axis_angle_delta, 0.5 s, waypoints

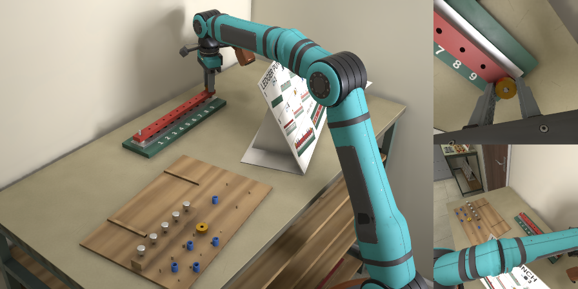R 879 -216 70, 0 0 -100, 86 -51 0, 30. Base. Camera -143 1001 878, 53 -65 -55, -78 -63 0

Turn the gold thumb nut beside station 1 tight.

position: 0.0 0.0 0.0; rotation: 0.00 0.00 -1.00 22.8; gripper: 0.0
base: 0.1 -0.1 0.0
